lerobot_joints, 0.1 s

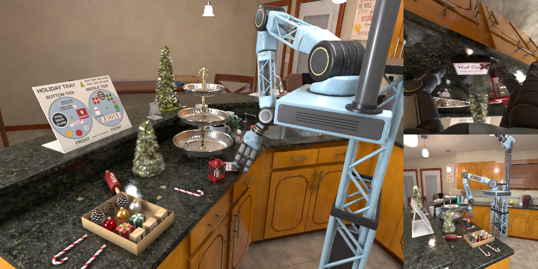R joints 40 68 3 133 -40 -38 -121, 463 -148 55, 41 24 -88, -46 89 3, 115, tips 0 -70 176, 30 124 157, 0 68 178, -30 120 161. Torso joints 876. Base. Camera -94 1044 681, 52 -78 -35, -83 -56 1
{"j1.pos": 40.4, "j2.pos": 67.8, "j3.pos": 3.3, "j4.pos": 132.6, "j5.pos": -40.2, "j6.pos": -38.3, "j7.pos": -120.5, "grip.pos": 76, "thumb_x.pos": 0.0, "thumb_y.pos": -70.4, "thumb_z.pos": 175.6, "index_x.pos": 30.3, "index_y.pos": 124.5, "index_z.pos": 157.2, "middle_x.pos": 0.0, "middle_y.pos": 67.9, "middle_z.pos": 177.6, "ring_x.pos": -30.3, "ring_y.pos": 120.5, "ring_z.pos": 160.7, "t1.pos": 875.5, "forward.pos": 0.0, "left.pos": 0.0, "turn_left.pos": 0.0}

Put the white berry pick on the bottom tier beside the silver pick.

{"j1.pos": 40.4, "j2.pos": 67.8, "j3.pos": 3.3, "j4.pos": 132.6, "j5.pos": -40.2, "j6.pos": -38.2, "j7.pos": -120.5, "grip.pos": 80, "thumb_x.pos": 0.0, "thumb_y.pos": -75.9, "thumb_z.pos": 177.1, "index_x.pos": 30.3, "index_y.pos": 124.5, "index_z.pos": 157.5, "middle_x.pos": 0.0, "middle_y.pos": 73.4, "middle_z.pos": 179.1, "ring_x.pos": -30.3, "ring_y.pos": 124.4, "ring_z.pos": 157.3, "t1.pos": 875.5, "forward.pos": 0.1, "left.pos": 0.0, "turn_left.pos": 0.0}
